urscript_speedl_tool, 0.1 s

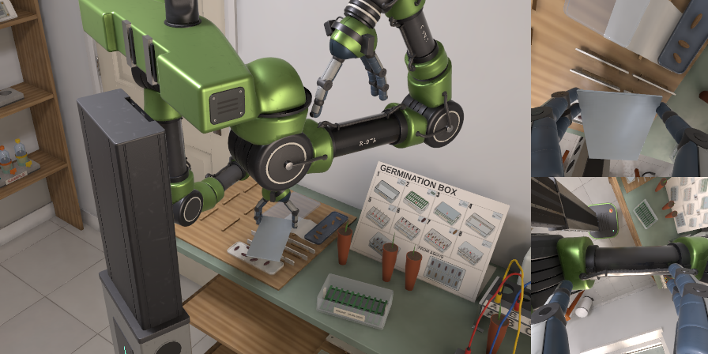R 151 483 1024, 0 100 0, 84 0 53, 126, tips 0 -75 146, 12 74 147, -12 74 147. L 34 1173 1585, 3 100 -1, 95 -3 -32, 100, tips 0 58 146, 12 -59 147, -12 -59 147. Base. Camera 2128, 0 54 84, 100 0 0

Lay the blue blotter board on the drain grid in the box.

speedl(in_tool([0.000, 0.000, 0.000, 0.00, 0.00, 0.00]), a=5) # right
rq_move(0) # right
set_thumb([0.000, 0.000, 0.000]) # right
set_index([0.000, 0.000, 0.000]) # right
set_middle([0.000, 0.000, 0.000]) # right
speedl(in_tool([-0.128, 0.250, 0.009, 0.00, -0.01, 1.07]), a=5) # left
rq_move(82) # left
set_thumb([0.000, 0.000, 0.000]) # left
set_index([0.000, 0.000, 0.000]) # left
set_middle([0.000, 0.000, 0.000]) # left
set_base([0.000, 0.000, 0.00])
